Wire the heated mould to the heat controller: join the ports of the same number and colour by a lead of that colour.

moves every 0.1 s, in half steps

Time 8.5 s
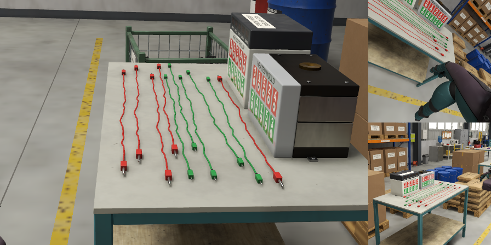C521 R358596589500600500600500492096t515488623i521606624m504606625r487607622l472604602e296468616

R499498502
B503499501
B510497503
B520493506
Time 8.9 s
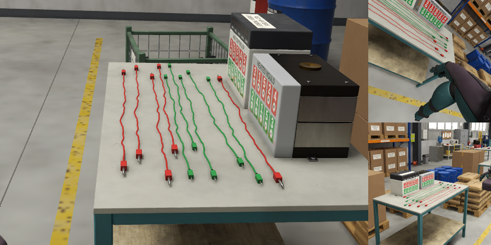C521 R360595589500600500600500492096t515488623i521606624m504606625r487607622l472604602e298468615

B530490509
B540487512
B548485515
B555483517
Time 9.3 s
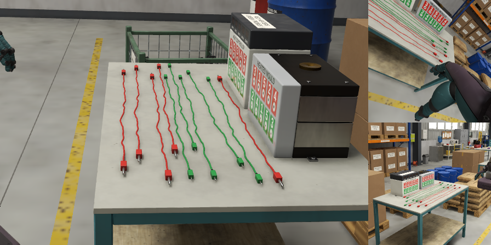C521 R378596586500600500600500496096t515488623i521606624m504606625r487607622l472604602e315468610

B559482519
B563480520
B565480520
B566480520
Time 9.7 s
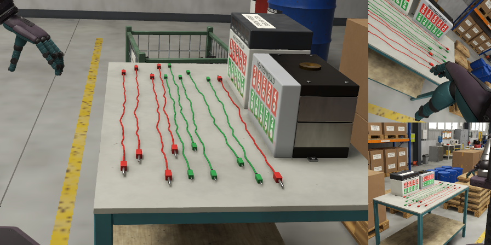C521 R413596581500600500600500502096t515488623i521606624m504606625r487607622l472604602e344468602

B564480520
B561480519
B557482518
B551484516
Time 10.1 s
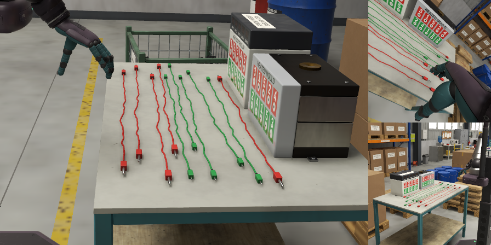C521 R443596579500600500600500508096t515488623i521606624m504606625r487607622l472604602e374468596

B544486514
B536489511
B527492508
B516495505
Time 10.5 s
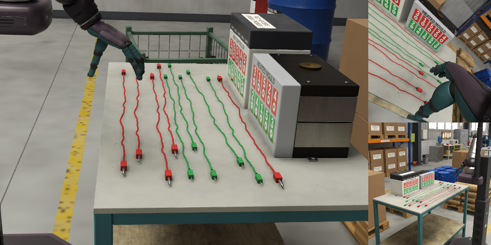C521 R460596578500600500599500511096t515488623i521606624m504606625r487607622l472604602e392468593

B506497503
hold
hold
hold
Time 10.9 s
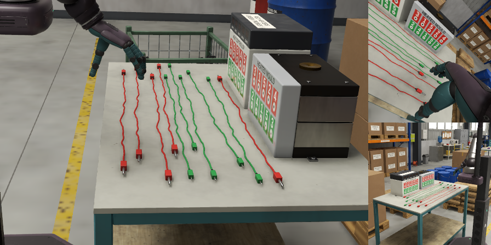C521 R460596578500600500599500511096t515488623i521606624m504606625r487607622l472604602e394468593

hold
hold
hold
hold
hold
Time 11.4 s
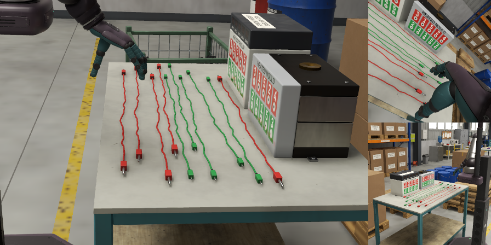C521 R460596578500600500599500511096t515488623i521606624m504606625r487607622l472604602e394468593

R499498502
Re501500508
hold
Re500504521
R499498502e501506527
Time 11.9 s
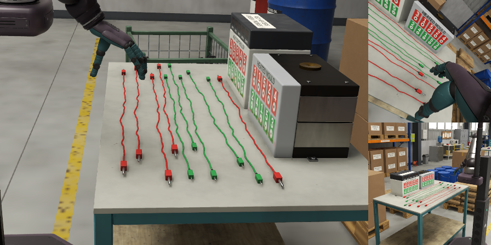C521 R460596578500600500599500511096t515488623i521606624m504606625r487607622l472604602e394468594

Re500510534
Re500512537
Re499514541
Re497518544
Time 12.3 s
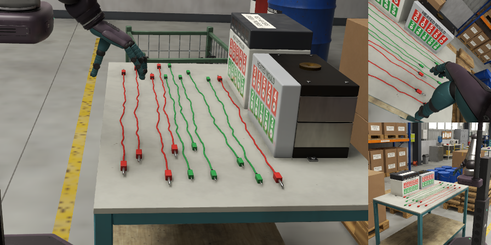C521 R460596578500600500599500511096t515488623i521606624m504606625r487607622l472604602e394470600

Re497522547
Re493524549
Re493528549
Re490530549
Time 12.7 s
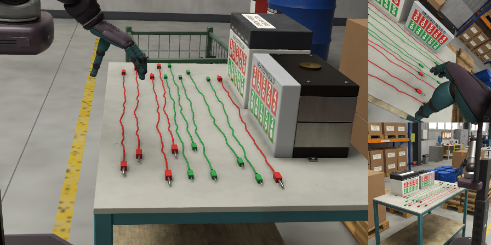C521 R460596578500600500599500511096t515488623i521606624m504606625r487607622l472604602e393474608

Re490532549
Re489534548
Re488536545
Re488538542
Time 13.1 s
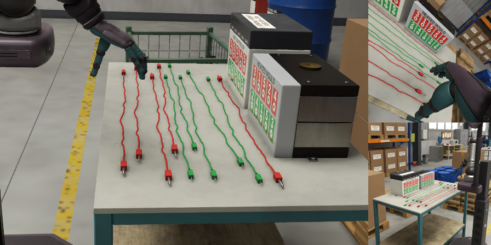C521 R460596578500600500599500511096t515488623i521606624m504606625r487607622l472604602e391480615

Re487540541
Re485542540
Re486544538
Re486544535
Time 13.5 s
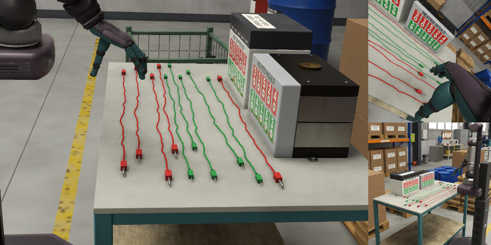C521 R460596579500600500599500511096t515488623i521606624m504606625r487607622l472604602e389487622

Re487544534
Re487544531
Re490542528
Re491536524
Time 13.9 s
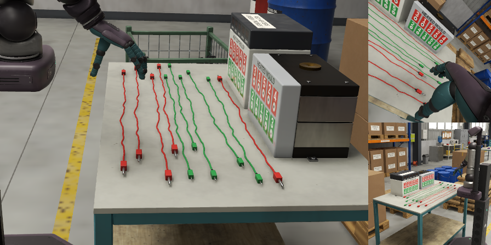C521 R460596579500600500599500511096t515488623i521606624m504606625r487607622l472604602e387494627

Re493530518
Re494526513
R498502499
Re498516506
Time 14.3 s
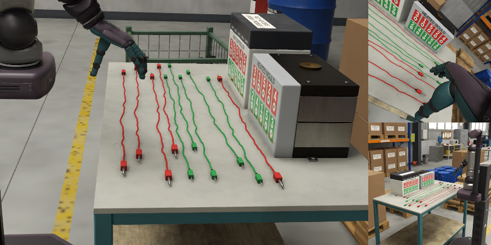C521 R460595579500600500599500511096t515488623i521606624m504606625r487607622l472604602e385499630

hold
hold
hold
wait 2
R499500502i499500500m500493500r500499500
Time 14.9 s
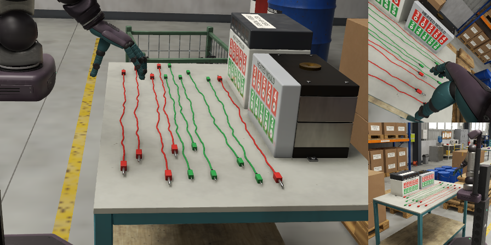C521 R460596578500600500599500511096t515488623i521606624m504606625r487607622l472604602e385500631

Ri497500500m500467494r500480501l501492504
Ri495500500m501444473r501448487l503463506
Ri495500500m502448456r502437457l507439486
Rm501470460r502456447l507444457
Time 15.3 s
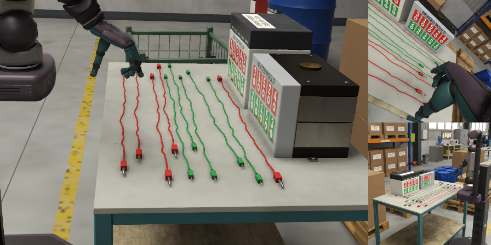C521 R460596579500600500599500511076t515488623i517605624m505553601r488556609l474567608e385500631

Rr502484459l505472452
Rm501498492r501498486l501496470
Rm501500494r500500498l500501493
Rr500500498l500500498
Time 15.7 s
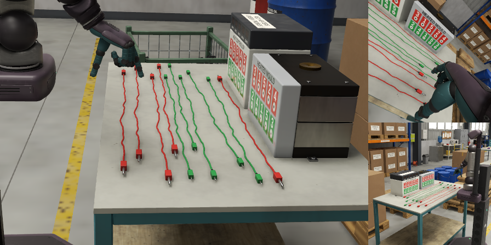C521 R460596579500600500599500511072t515488623i515605624m506544577r490540570l479539561e385500631

Rm500500497r500501496l500500498
Rl500500498
hold
hold
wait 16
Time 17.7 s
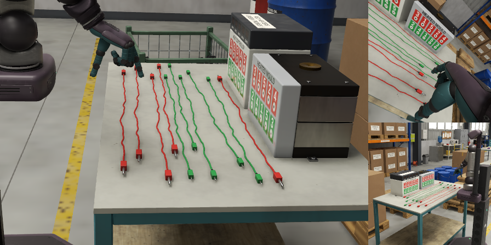C521 R460596579500600500599500511072t515488623i515605624m506544574r490540566l479539560e385500631

R526506488493500499500t500509502i500485502
R555514475487500500500t500512502i500483502
R590522461482500500500t500511501i500485501
R612526450477500502500t500511500i500489500
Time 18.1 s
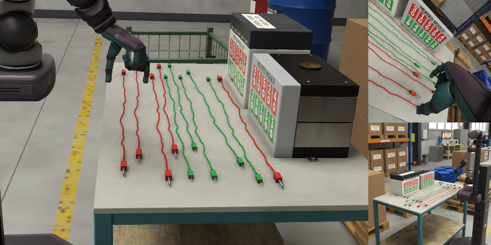C521 R470598574500600493599501511051t515500625i515588626m506544574r490540566l479539560e388501626

R626530446475500502500t500509500i500489500
R631530443475498505500t500510500i500489500
R633532444476498506500t500510500i500489500
R634532443475498508500t500509500i500488500
